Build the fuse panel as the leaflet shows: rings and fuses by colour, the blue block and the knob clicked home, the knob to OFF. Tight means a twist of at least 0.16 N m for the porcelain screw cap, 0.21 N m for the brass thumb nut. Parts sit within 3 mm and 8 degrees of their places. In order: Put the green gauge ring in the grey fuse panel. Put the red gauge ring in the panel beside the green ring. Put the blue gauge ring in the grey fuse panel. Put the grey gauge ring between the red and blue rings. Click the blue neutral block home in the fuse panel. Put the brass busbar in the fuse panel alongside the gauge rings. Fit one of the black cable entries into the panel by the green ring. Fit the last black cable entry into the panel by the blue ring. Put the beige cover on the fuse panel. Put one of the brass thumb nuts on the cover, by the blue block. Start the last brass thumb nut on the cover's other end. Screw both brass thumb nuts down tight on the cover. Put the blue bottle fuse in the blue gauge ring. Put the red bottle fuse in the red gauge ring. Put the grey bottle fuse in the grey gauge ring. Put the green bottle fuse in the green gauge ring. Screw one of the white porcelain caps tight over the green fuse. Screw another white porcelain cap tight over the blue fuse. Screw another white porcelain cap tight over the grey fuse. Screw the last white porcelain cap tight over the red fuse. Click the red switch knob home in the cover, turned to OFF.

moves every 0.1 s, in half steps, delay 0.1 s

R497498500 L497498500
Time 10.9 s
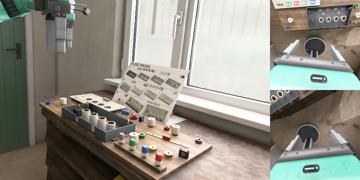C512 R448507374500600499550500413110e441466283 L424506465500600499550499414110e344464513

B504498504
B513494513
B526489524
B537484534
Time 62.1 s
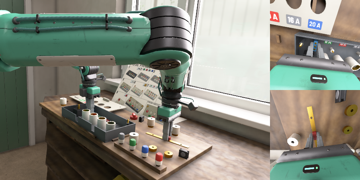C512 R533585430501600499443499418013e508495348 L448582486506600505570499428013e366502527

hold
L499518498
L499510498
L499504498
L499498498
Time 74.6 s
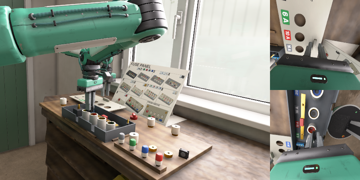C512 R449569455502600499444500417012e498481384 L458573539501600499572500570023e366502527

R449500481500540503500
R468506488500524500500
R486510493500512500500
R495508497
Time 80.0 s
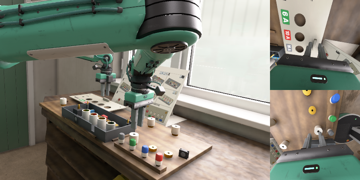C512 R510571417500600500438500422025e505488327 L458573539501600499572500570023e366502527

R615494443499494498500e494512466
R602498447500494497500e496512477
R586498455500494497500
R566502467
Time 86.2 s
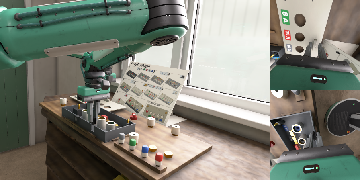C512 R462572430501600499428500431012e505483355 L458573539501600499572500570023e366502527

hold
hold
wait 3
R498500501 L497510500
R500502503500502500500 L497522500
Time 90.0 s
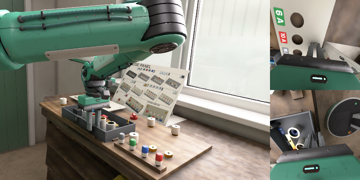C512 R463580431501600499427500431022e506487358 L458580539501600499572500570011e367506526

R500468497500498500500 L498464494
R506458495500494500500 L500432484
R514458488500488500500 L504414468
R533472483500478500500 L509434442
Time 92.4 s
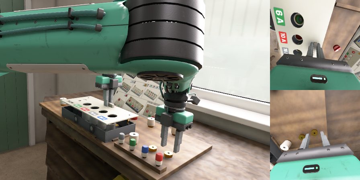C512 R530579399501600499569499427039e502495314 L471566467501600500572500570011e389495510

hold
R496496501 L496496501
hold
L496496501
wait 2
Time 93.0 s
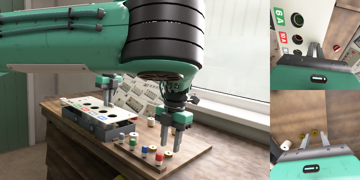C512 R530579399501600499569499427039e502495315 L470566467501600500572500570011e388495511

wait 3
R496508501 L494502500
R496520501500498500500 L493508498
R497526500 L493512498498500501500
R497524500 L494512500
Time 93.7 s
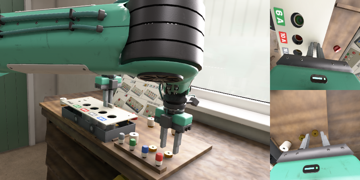C512 R530582399500600499569499428039e503497315 L470567467501600499572500570011e388496511

R497516500 L497512500
R497506500500500500461e505496515 L497514500
R497500500e502492509 L496514498
Re502496509 L496514498
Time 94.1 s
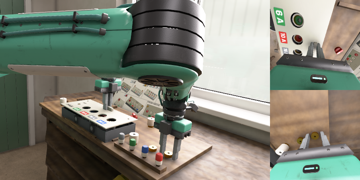C512 R530585399500600499569499428026e503496317 L470571467500600499572501570011e389498511

L497510500
L497504500
L497500500
hold
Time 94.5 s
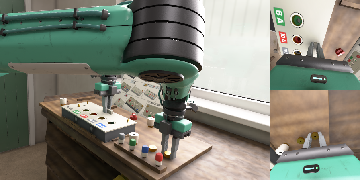C512 R530585399500600499569499428025e503496317 L470573467500600499572500570011e389499511

hold
L497502500500500500510
hold
L497500500
hold
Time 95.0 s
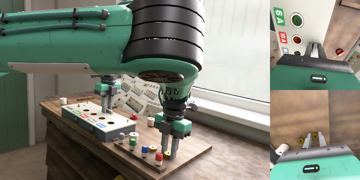C512 R530585399500600499569499428025e503496317 L470573467500600499572500570021e389499511

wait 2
R496484501 L497484500e505490496
R494462502 L496468501500498500500e497478500
R486430512 L492464507500492500500
R474410522 L488474513500482500500
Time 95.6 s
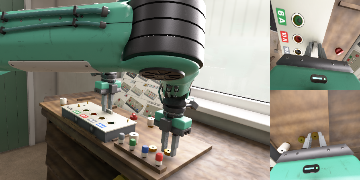C512 R529580400500600499569499428025e502494315 L470570467500600499571500571021e388496511

R458424544 L479484528500464500500
R443456560 L470494545500446500518
R429482577 L460500561500428500500
R417494590e516480586 L452500570500412500500
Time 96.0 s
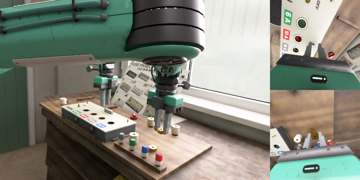C512 R519567410501600499569499428025e504489324 L465567474500600499545501589039e381494517

R408500595e514478602 L446498578500400500500
R406498596500500500500 L443498584500392500500
R405500598 L441498585501390502500e435488535
R406500599 L441500585501390502500e434484530
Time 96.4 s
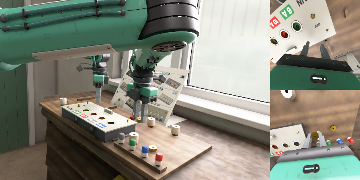C512 R500567431501600499569498428025e506485346 L454567492500600499470501595039e366491526

R406500599 L441500585501390502500
R405500598 L440498586501390502500
R406498599501500502500e475496622 L441498585500390500500
R406498599e467498621 L443500584500390500500
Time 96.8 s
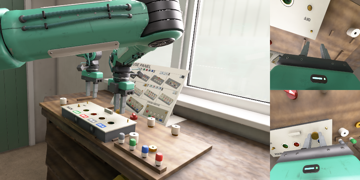C512 R480568453501600499569498428025e503484372 L441568511500600499409501542039e350489531

R408498598e458504620 L443498584501392502500
R408500595500500500500e452508615 L444498579500394503500
R409498594e446514612 L451498571501404502500
R414500590e443514602 L457500561501418502500
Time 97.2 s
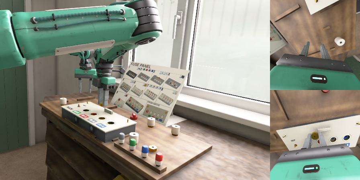C512 R460568476501600498569498428025e492484397 L429568529500600498407500463039e337488534

R427500578e444514588 L468498546501438502500
R441498564e451514569 L476498531501458502500
R458498544e464512547 L487500516501476502500
R472500526 L494504505501488502500
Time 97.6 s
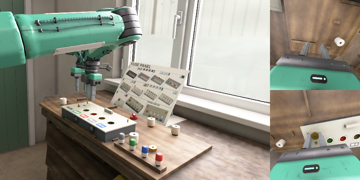C512 R445568492501600498569498428025e482486413 L423568539500600499430499428039e333488535

R486506512
R495510504 L500500497500500500500
R499506498
hold
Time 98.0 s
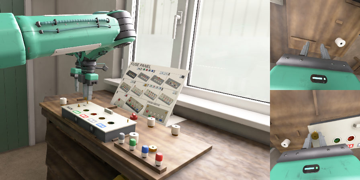C512 R442570495501600499569499428025e480488415 L422569539500600499433499426039e333488535

hold
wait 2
R502500496 L502496496
R502500493 L503496495
hold
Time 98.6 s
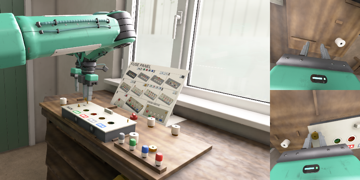C512 R443570495501600499569499428025e480488415 L423569539500600499433499426039e333488535

hold
hold
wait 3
R503498500
R504498502
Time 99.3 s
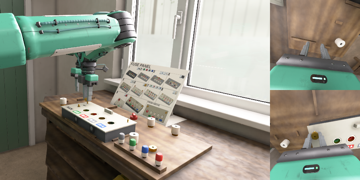C512 R443570495501600499569499428025e480488414 L423569539500600499433499426039e333488535

R504498502
R501500502
R499506498
R500510497
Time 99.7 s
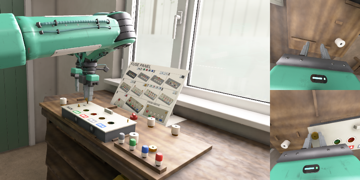C512 R443571496501600499569499428025e480489415 L423569539500600499433499426039e333488535

R500510497
R500506497
R500502497
hold
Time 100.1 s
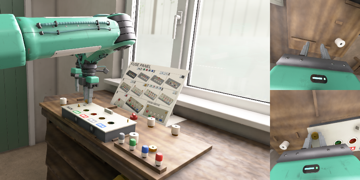C512 R443573495501600499569499428025e480490415 L423569539500600499433499426039e333488535

hold
R502500499500500500511
hold
hold
hold
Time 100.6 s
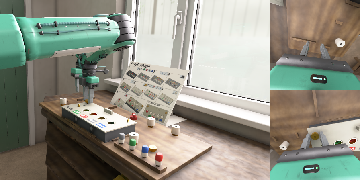C512 R444573496501600499569499428036e480490415 L423569539500600499433499426039e333488535

hold
hold
R499482496
R502468493 L500496497
R511470485 L500484494
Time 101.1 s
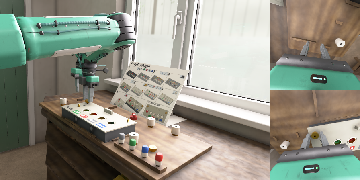C512 R444570495501600499569499428036e480488414 L423569539500600499433499426039e333488535

R519482473500500500503 L504474489
R534490457 L511478472
R550494441 L519488455
R567496421e551488424 L529494433
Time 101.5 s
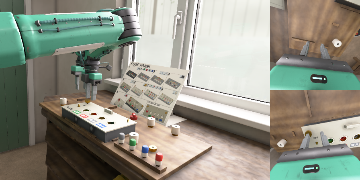C512 R451567487501600499569499428039e487486406 L425565534500600499433499426039e335486534

R576496408e553488412 L538496412
R583496400e554492398 L543496394e561486485
R584496399e549498392 L547496389e571488481
R586498397e544500388 L543496394e568490478
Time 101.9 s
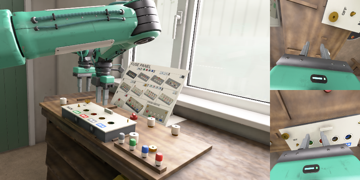C512 R468567466500600499569499428039e499483383 L434564513500600499433499426039e346483531

R589498397e536500385 L540498405
R587496399e529504383 L531498426
R584498399e521510387 L520500446
R584496399e513508386 L511504470
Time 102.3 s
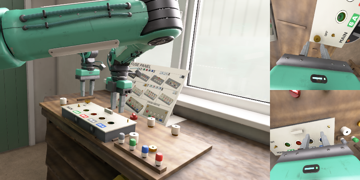C512 R487567444500600499569499428039e505484357 L441565496499600499433499426039e358481527

R586496400e506510387 L504508486
R584496401e500516392 L499506496
R583498403499500498500e495520402
R573508413e491518413 L497498500502502499500
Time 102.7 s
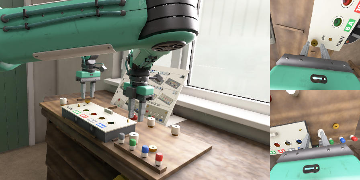C512 R506566422500600499569499428039e505487332 L442566494499600499433499426039e359482527

R561520427e492522438
R547538444e495520460
R533550461
R517542480
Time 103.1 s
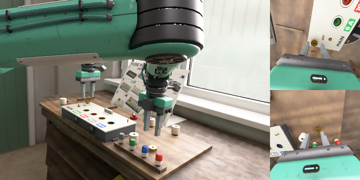C512 R517575409500600499569499428039e504492321 L442566494500600499432499427039e359482527

R506524492502500499500
R500508497
L497498500
hold
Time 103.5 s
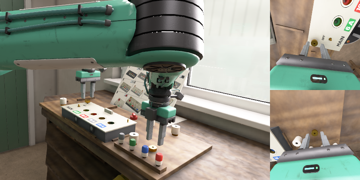C512 R518578407500600499569499428039e504493320 L442566494500600499432499427039e359482527

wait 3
R494496502 L496498501
L494498502
hold
hold
